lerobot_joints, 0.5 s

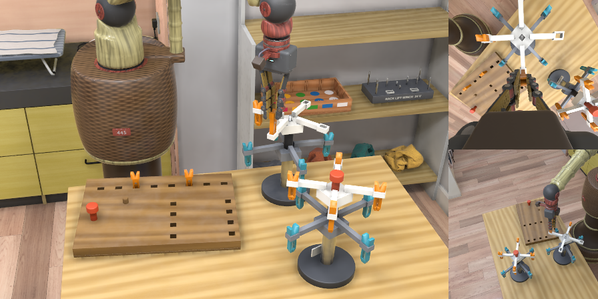R joints -36 39 12 55 2 75 -109, 634 453 316, -3 2 -100, 57 82 0, 13. Torso joints 276. Camera 1973 252 1059, -84 5 -54, 6 100 0
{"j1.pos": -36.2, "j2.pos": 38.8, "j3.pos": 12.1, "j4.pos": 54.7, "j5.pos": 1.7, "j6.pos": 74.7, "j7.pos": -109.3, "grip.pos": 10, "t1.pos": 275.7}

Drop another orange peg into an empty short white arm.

{"j1.pos": -36.2, "j2.pos": 38.8, "j3.pos": 12.3, "j4.pos": 55.0, "j5.pos": 1.7, "j6.pos": 74.1, "j7.pos": -109.4, "grip.pos": 7, "t1.pos": 275.7}
